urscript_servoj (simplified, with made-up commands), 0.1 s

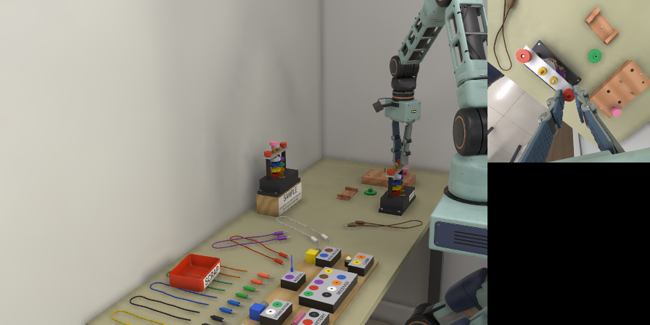R joints 61 29 9 106 -6 45 -106, 313 -386 806, 0 0 -100, 84 -53 0, 20. Torso joints 235. Base. Camera -141 1310 1358, 49 -82 -31, -86 -50 -5
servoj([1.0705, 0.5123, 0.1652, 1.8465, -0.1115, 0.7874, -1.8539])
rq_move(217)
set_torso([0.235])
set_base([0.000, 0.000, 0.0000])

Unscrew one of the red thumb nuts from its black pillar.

servoj([1.1543, 0.5198, 0.2712, 1.8465, -0.1948, 0.7952, -2.2521])
rq_move(232)
set_base([0.000, 0.000, -0.0002])
